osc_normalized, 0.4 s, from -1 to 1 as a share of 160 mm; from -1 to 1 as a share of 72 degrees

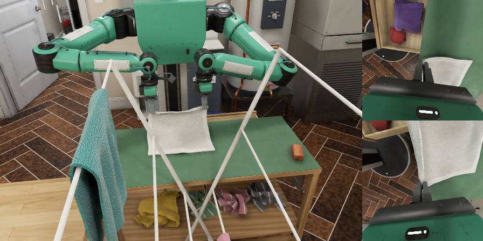R 423 -116 929, 1 -1 -100, 100 -2 1, 4. L 427 104 930, -1 0 -100, 100 -2 -1, 5. Base. Camera 1498 -81 1531, -85 7 -53, 10 99 -4

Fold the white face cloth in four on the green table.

[0.080, -0.005, 0.045, 0.000, 0.008, 0.001, 0.90, 0.074, 0.001, 0.039, -0.001, 0.008, 0.006, 0.93, 0.000, 0.000, 0.000]
